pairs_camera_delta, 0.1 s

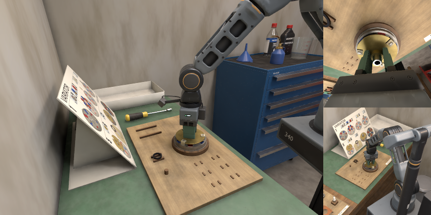R 96 82 618, 5 90 42, 27 -42 86, 29. Camera 403, -5 -91 -42

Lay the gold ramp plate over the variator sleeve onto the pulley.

position x=+0 y=+0 z=+0 grip=+15
